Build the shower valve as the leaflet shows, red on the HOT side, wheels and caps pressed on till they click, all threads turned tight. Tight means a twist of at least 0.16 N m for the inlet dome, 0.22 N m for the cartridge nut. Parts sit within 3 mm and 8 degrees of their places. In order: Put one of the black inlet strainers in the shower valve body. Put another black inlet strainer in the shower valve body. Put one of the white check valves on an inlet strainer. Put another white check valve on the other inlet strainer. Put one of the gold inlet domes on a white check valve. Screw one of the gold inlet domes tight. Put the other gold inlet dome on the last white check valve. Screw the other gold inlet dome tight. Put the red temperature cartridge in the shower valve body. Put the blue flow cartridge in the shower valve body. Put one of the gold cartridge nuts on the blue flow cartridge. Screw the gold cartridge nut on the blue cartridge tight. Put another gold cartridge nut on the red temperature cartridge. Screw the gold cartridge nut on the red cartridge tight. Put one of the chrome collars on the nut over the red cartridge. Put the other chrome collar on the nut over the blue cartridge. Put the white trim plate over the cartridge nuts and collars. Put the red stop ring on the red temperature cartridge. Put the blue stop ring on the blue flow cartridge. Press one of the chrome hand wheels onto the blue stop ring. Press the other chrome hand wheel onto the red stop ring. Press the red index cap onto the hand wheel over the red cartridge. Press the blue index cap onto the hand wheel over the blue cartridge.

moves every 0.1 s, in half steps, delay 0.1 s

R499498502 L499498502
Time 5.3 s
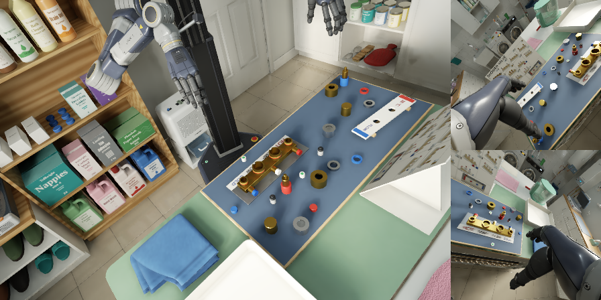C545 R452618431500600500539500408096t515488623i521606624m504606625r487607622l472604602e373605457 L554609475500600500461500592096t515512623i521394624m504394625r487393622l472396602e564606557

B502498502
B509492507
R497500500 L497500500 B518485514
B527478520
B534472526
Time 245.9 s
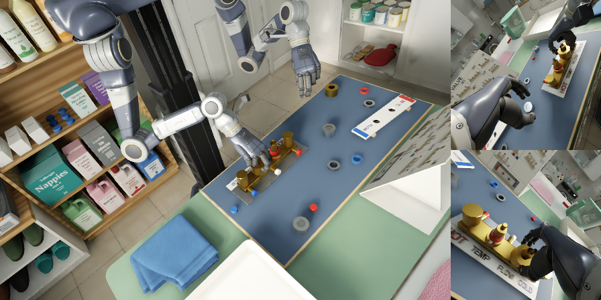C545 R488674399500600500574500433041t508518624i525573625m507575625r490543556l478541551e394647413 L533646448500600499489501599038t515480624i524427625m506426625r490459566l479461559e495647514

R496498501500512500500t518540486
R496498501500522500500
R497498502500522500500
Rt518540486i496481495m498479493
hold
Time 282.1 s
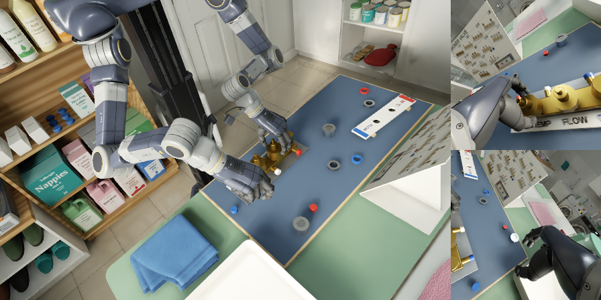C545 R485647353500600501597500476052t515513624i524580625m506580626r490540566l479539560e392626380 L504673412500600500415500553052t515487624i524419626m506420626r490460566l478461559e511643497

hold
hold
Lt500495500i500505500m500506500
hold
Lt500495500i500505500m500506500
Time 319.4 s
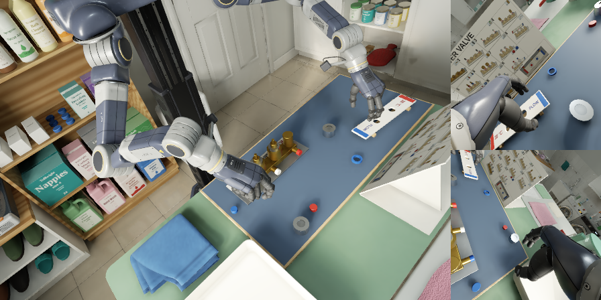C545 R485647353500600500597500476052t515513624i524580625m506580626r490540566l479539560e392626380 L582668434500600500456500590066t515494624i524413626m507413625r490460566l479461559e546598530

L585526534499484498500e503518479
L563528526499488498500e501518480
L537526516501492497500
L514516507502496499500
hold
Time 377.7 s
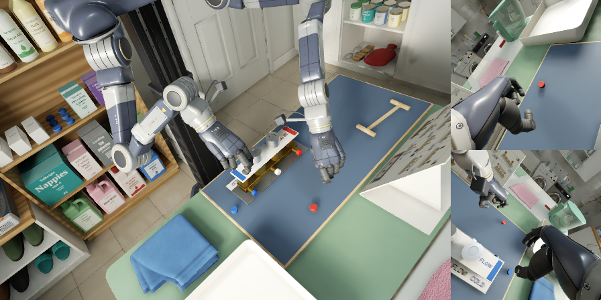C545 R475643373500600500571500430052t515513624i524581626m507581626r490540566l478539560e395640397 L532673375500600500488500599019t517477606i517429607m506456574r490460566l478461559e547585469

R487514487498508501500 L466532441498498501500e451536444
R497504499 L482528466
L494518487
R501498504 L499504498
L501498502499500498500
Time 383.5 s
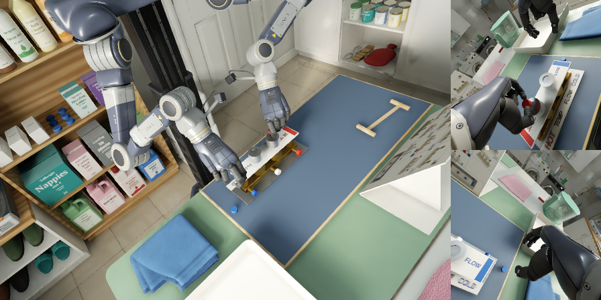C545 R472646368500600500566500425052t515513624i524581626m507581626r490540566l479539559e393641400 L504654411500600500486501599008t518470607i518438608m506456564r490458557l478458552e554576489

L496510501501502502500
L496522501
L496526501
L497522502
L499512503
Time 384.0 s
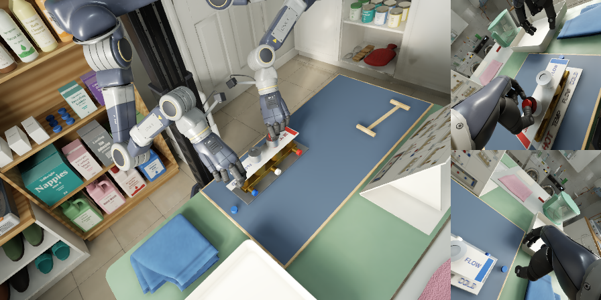C545 R472646368500600500566500425052t515513624i524581626m507581626r490540566l479539559e393641400 L503659411499600500487500599008t518470607i518438609m506455563r490457556l478458551e554579488

hold
L498500501
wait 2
Li502511494
L498502501
L498508501
L498512501t500489494i502512493
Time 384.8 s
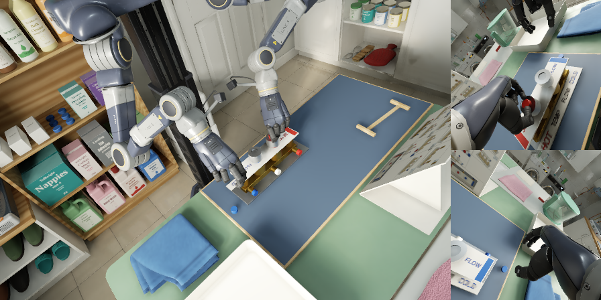C545 R472646368500600500566500425052t515513624i524581626m507581626r490540566l479539559e393641400 L503660411499600500487500599008t517470607i518438609m506455563r490457556l478458551e554580488

L498516501t501487494i503514492e498504494
L498518501t501485493i503516491e498506494
Lt501483492i503518490
L498514501502500499500t502481491i504519490
Lt502479490i504521488
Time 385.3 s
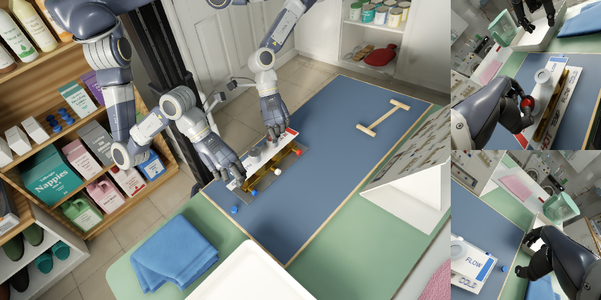C545 R472646369500600500566500425052t515513624i524581626m507581626r490540566l479539559e393641400 L503660412500600499487501599009t518470606i518437608m506455563r490457556l478458551e554580488

L497514499
L500510500
L500502500
L500496500
L500492500
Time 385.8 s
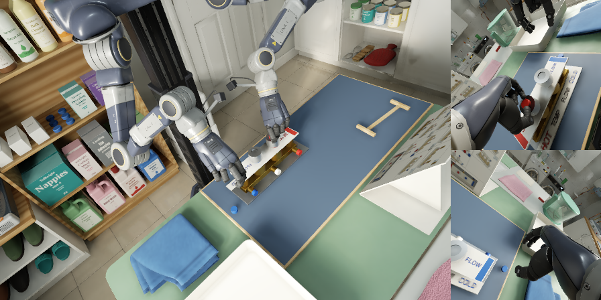C545 R472646368500600500566500425052t515513624i524581626m507581626r490540566l479539559e393641400 L503660411500600500487500599008t517470606i518438609m506455563r490457556l478458551e554580488

L500492500
Lt503478488i505520486
hold
hold
hold
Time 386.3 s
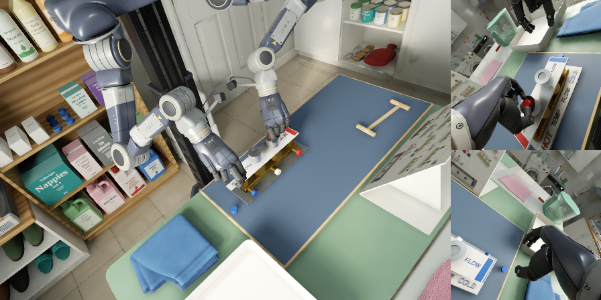C545 R472646368500600500566500425052t515513624i524581626m507581626r490540566l479539559e393641400 L503660411500600500487500599008t518470607i518438609m506455563r490457556l478458551e554580488

R494498487 Lt501488494i502511493
R491496468 Lt499500500i500500501
R486492447 L498494501500498500500t500502500i500498500
R481492428 Lt500503500i500497500
R478492416 Lt500504500i500495500
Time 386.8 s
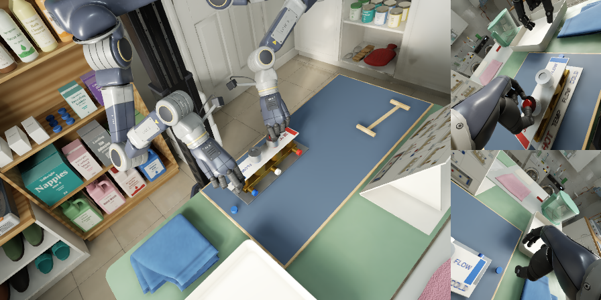C545 R470645361500600500566500425052t515513624i524581626m507581626r490540566l479539559e392640398 L504659411500600500487500599009t518471608i518438610m506455563r490457556l478458551e554579488

R477490415 L497498502t499507499i499491499m500501505r500500503l500501501
R479494418 L496484501t499505499m500501506r500500504l501502505
R481500428e488478472 L491468494i499496498m500500506r501504505l501501504
R486506450 L472466473m500500506r500502505l501502504
R490512471 L453472447m500501505r500500503l500501504e479494425
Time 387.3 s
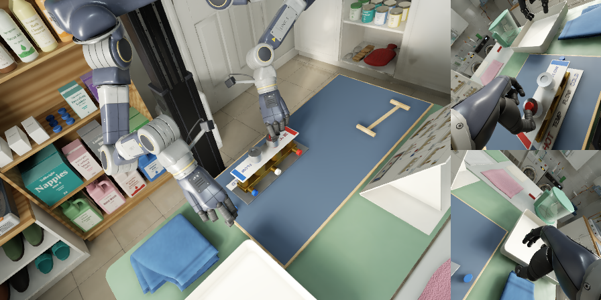C545 R465644339500600500566500425052t515513624i524581626m507581626r490540566l479539559e389634389 L503656410500600500486500599020t517478607i517429608m506456568r490458560l478460555e554577487

R496510486 L438484428m500501504r500499503l500501504e467504404
R498504497 L431494421r500500502l500500502e456510397
L427500419r500501503l501500501e449514402
L427504419t500499500r500501501l501500501e442520409
L430514420r500500501e435524416
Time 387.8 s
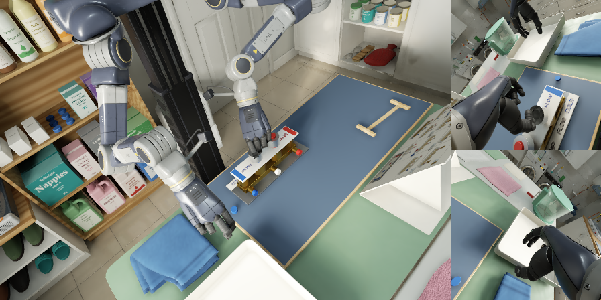C545 R464646334500600500566500425052t515513624i524581626m507581626r490540566l479539559e388634389 L486652391500600501486499599020t517478607i517429607m506456574r490459565l478461559e544578462

L433528425e431528426
L440548432e429538437
L450568442e435546452
L463586459e444554470
L479592476e453558483
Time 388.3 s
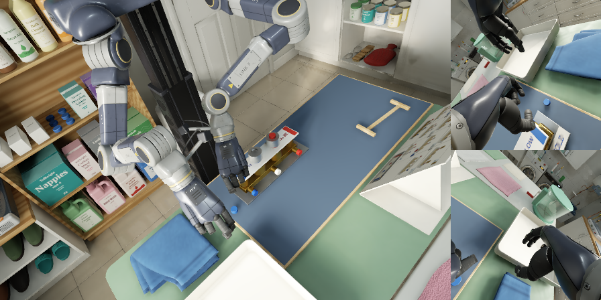C545 R464646334500600500566500425052t515513624i524581626m507581626r490540566l479539559e388634389 L469663371500600501486499599019t517477607i517429607m506456574r490459566l479461560e525587443

L491580489497502499500e467550493
L499558498e480536499
L502530503e491518501
hold
hold
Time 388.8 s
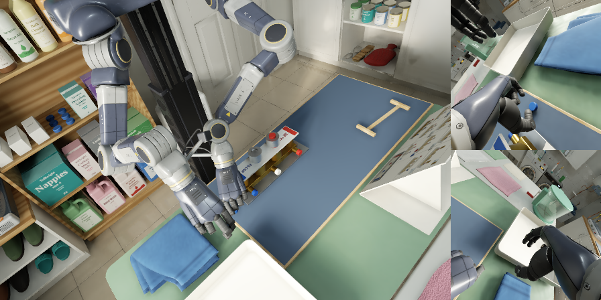C545 R464646334500600500566500425052t515513624i524581626m507581626r490540566l479539559e388633389 L465681367500600501487499599019t517477607i517429607m506456574r490459566l479461560e517597441

hold
hold
hold
L501500502
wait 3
L502506503
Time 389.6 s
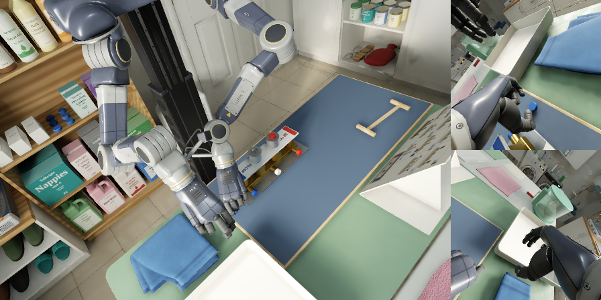C545 R464646334500600500566500425052t515513624i524581626m507581626r490540566l479539559e388633389 L465681367500600500487500599019t517477607i517429607m506456574r490459566l479461560e517598441

L502516503
L501528502
L501534502
L501528502
L499518503
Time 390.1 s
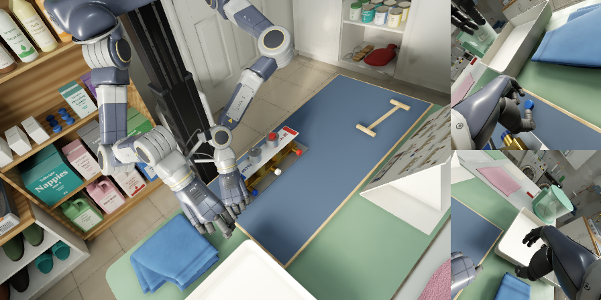C545 R464646334500600500566500425052t515513624i524581626m507581626r490540566l479539559e388633389 L466688367500600501487499599019t517477607i517429607m506456574r490459566l479461560e515601441

L499510503
hold
hold
hold
L501496504498498501500t501495499i501505500
hold
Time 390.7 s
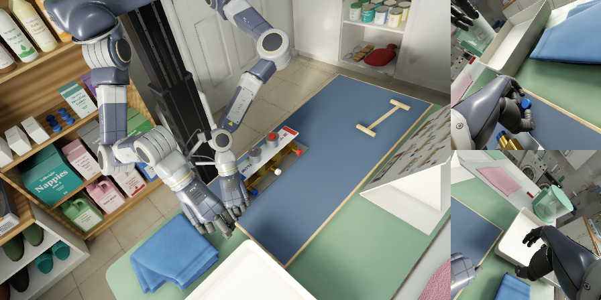C545 R464646334500600500566500425052t515513624i524581626m507581626r490540566l479539559e388633389 L466690366500600500487500599019t517477607i517429607m506456574r490459566l479461560e514603442

Lt500496500i500505500
L501500502i500505500
Lt500499500i501505500
L499498503500498500500t500498500i500505500
Lt500497500i500505500
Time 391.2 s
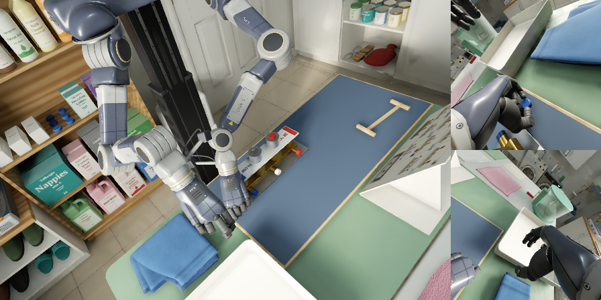C545 R464646334500600500566500425052t515513624i524581626m507581626r490540566l479539559e388633389 L466690367500600500486500599009t517472606i518437608m506456574r490459566l479461560e514603442

Lt500501500i500501500
Lt501497498i501503498m500500499r500500499l500500499
Lt501496498i501505498m500500498r500500498l500499498
hold
L499498503500498500500t500495498i501506498m500500498r500500498
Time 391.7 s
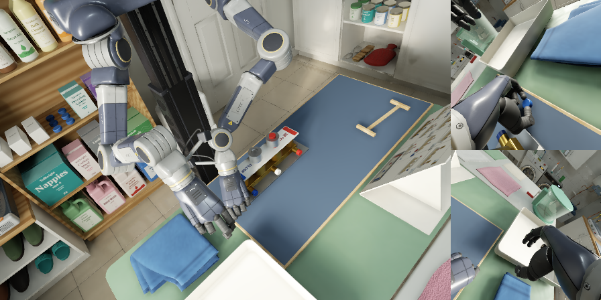C545 R464646335500600500566500425052t515513624i524581626m507581626r490540566l479539559e388633389 L466689367500600500486500599008t518470607i518438608m506456573r490459565l479461558e514603442

L501484502i501506497m500500498r500500498l500500499e503484493
L502466503t500494497i501507496l500500498
L506438508
L509416518
R501498504 L521406532500502500500t500492496i502509496m500500498r500499499e550446514
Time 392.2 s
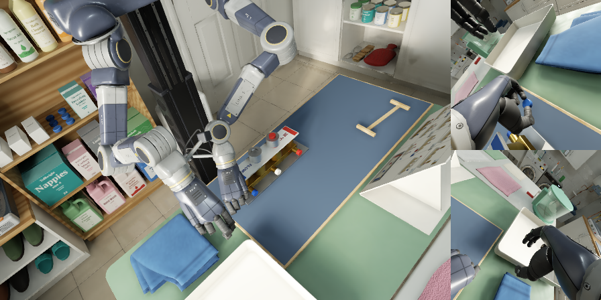C545 R464646334500600500566500425052t515513624i524581626m507581626r490540566l479539559e388634389 L466680367500600500485500599008t518470607i518438608m506456570r490460562l478460556e517599441

L530410545e557442524
L540420557t500491495i502510495r500499498l501500499e564446539
L547430567e564456549
L553440575502502499500t500490495i501511494m500500499e567456561
L555450579e562460567
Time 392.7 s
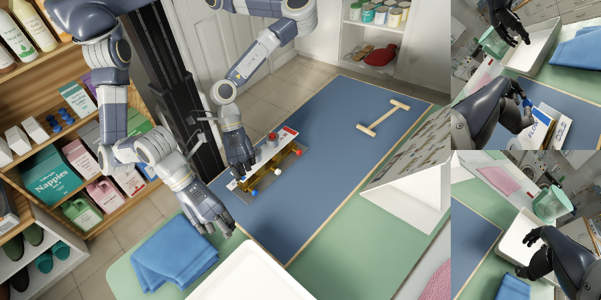C545 R464646334500600500566500425052t515513624i524581626m507581626r490540566l479539559e388634389 L477658381500600499486501599007t518470607i518438608m506456568r490458561l479460555e533585450

L553466575t500489494i502512494r500500499l500499499e554472570
L545482568e544482567
L532502548t501487493i503513493m500500499e530494549
L518518527e515504526
L505516511t501486493i503515492m500499499r500500499l500500499
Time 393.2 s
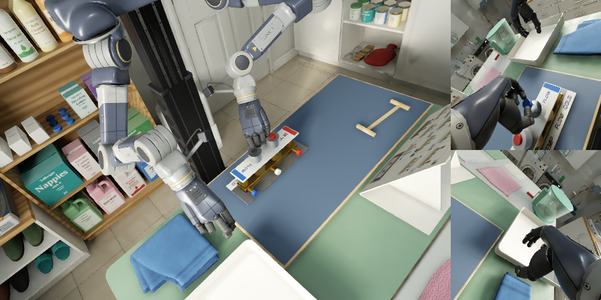C545 R464646335500600500566500425052t515513624i524581626m507581626r490540566l479539559e388634389 L488653398500600500486500599007t518470607i519438608m507456567r490458560l479459554e547578467

L499506503
Lt501485492i501515491m500500499
hold
L499500503t502484491i498516490m500500499r499499499
L501510504
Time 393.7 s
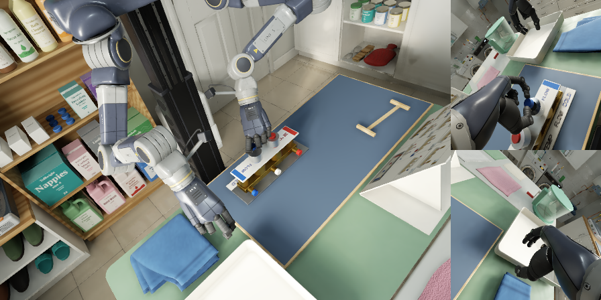C545 R464646334500600500566500425052t515513624i524581626m507581626r490540566l479539559e388634389 L489654398500600500486500599006t516469607i528440609m507456566r490459559l478459553e547579468

L501522504t504485492m500499498r500499498l500499498
L499524503t502485491i503516490r500499498
L498520501m500500498
Lt501487492i503513492r500499499
Lt500491494i502510494m500500499
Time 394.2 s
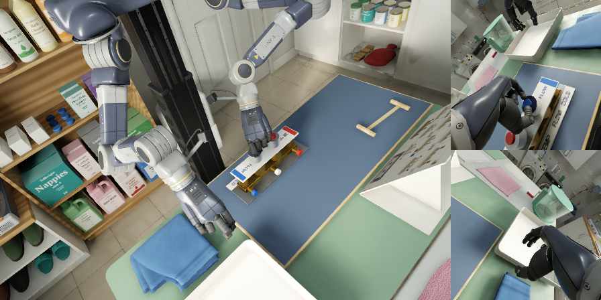C545 R464646335500600500566500425052t515513624i524581626m507581626r490540566l479539559e388634389 L489659398500600500486500599007t519470607i518439609m507455564r490457557l478458551e547583468

L499502503t500489494i502512494r500500499
L499502503t500487493i502514492
Lt501484491i504517490
L499506503t501482489i504518488
L499512503t502480488i505520487
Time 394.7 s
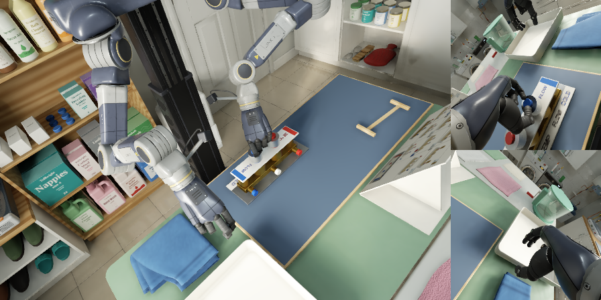C545 R464646335500600500566500425052t515513624i524581626m507581626r490540566l479539559e388634389 L489659398500600500486500599007t518469607i518439608m507455563r490457556l478458551e547583468

L499516503
L499518503
L499518503
hold
hold
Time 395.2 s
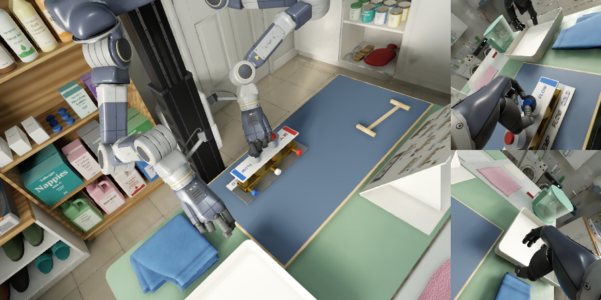C545 R464646335500600500566500425052t515513624i524581626m507581626r490540566l479539559e388633389 L489660398500600499487501599008t518469606i518438608m507455563r490457556l478458551e547584469

L499508503e501496497
L499500503e501492497
L499494503e503492501
L499490503e502490499
Lt501481489i504519488
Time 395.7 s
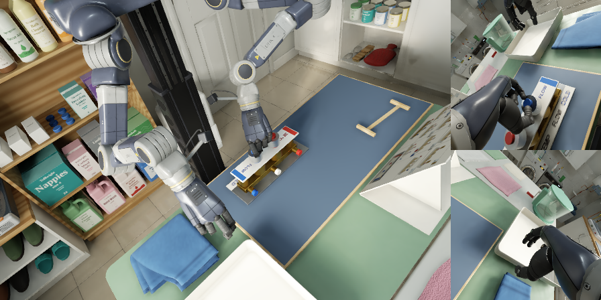C545 R464647334500600500566500425052t515513624i524581626m507581626r490540566l479539559e388634389 L489660398500600500487500599008t519470607i518438609m507455563r490457556l478458551e547583468

Lt501480488
Lt501479487i504520487
Li504520486
Lt501484490i503516490
Lt500494497i500506497
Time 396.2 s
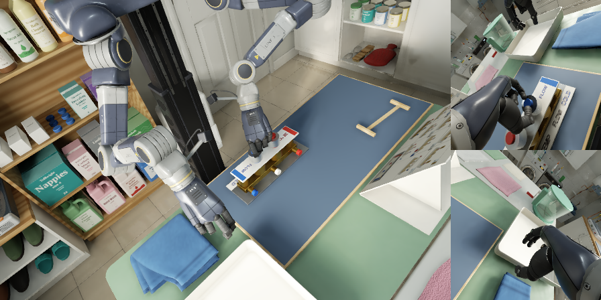C545 R464646334500600500566500425052t515513624i524581626m507581626r490540566l479539559e388634389 L489659398500600500486500599007t518470608i518439609m507455563r490457556l478458551e547583468

Lt500501500i500499500
Lt500503500i500498500
Lt501505500i500493500m500500501r500501501l500500501
Lt499512499i499487499m500501505r500502504l501502503
L501500502500498500500t498512499i498486499m500502507l501502505
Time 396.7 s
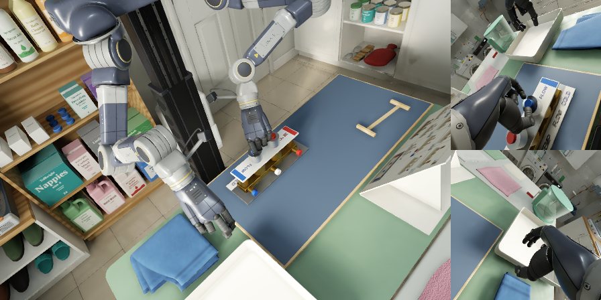C545 R464646335500600500566500425052t515513624i524581626m507581626r490540566l479539559e388634389 L489658398500600500486500599013t518473608i518435609m507455563r490458556l478458551e547582468

L499488506t497509500m500501508r500501506l500501503
L493472512500496500500t499504500m500500506l500500502
L488460532500490500500t500501500i500499500r500501505l500500502
L479452555500484500500m500500502
L473450571500480500500r500500502l500500502e499488498
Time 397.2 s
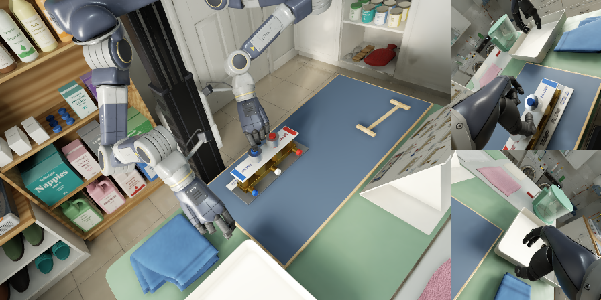C545 R464646334500600500566500425052t515513624i524581626m507581626r490540566l479539559e388634389 L487652403500600500481500598029t516484607i516423608m507457573r490460564l478460557e547580469

L468452582500478500500r500500501l500500502e491488487
L467456580500478500500e488496479
L469464573502480499500e486500471
L477482556502486499500l501500501e481506472
L486500536502490499500
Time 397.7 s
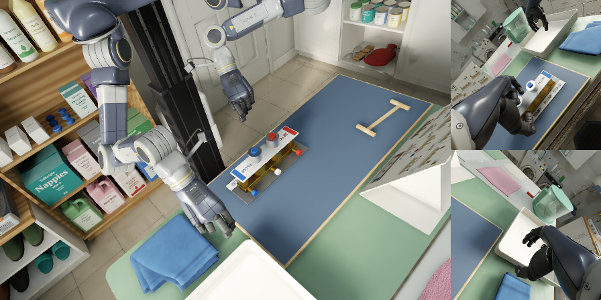C545 R464646335500600500566500425052t515513624i524581626m507581626r490540566l479539559e388634389 L479640423500600499462501593029t516484607i516423608m507457574r490460566l478460559e546579465

L493506519
hold
hold
Ll500501500
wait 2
L497500502
hold
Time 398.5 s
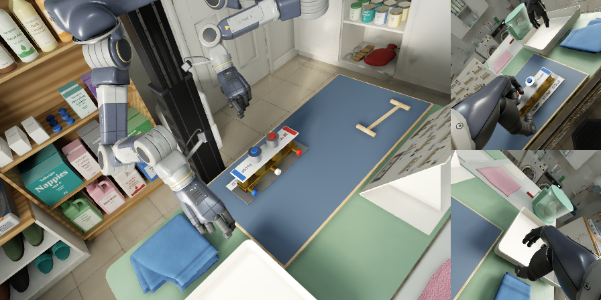C545 R464646335500600500566500425052t515513624i524581626m507581626r490540566l479539559e388634389 L478641426500600500460500591029t516484607i516423608m507457574r490460566l479461559e544580462

hold
hold
hold
hold
hold
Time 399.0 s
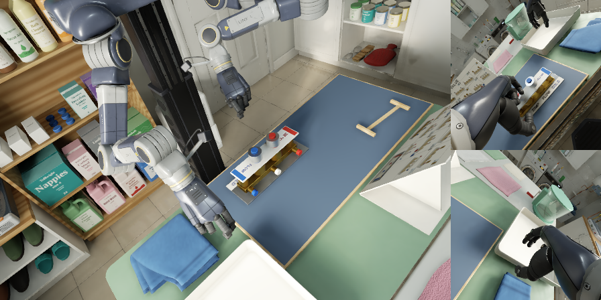C545 R464646335500600500566500425052t515513624i524581626m507581626r490540566l479539559e388634389 L478641426500600500460500591029t516484607i516423608m507457574r490460566l479461559e543580462

hold
hold
hold
hold
hold
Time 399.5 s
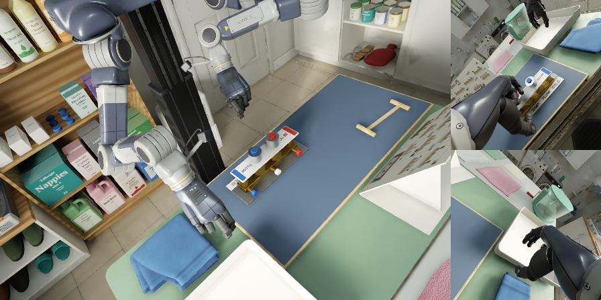C545 R464646335500600500566500425052t515513624i524581626m507581626r490540566l479539559e388634389 L478641426500600500460500591029t516484607i516423608m507457574r490460566l479461559e543580462

done
